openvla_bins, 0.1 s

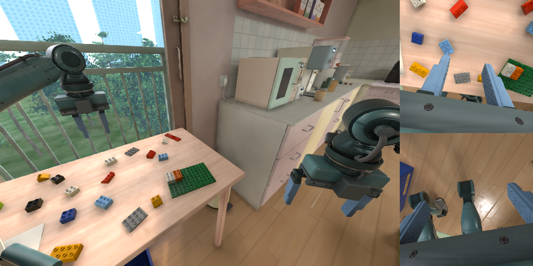R 272 164 309, 0 87 49, 97 11 -20, 110. L -338 -5 439, -1 87 49, 83 -27 49, 46. Base. Head 14 29. Camera 462, 0 -87 -49

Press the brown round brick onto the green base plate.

128 128 128 128 128 128 255 128 128 128 128 128 128 107 112 141 127 128 128
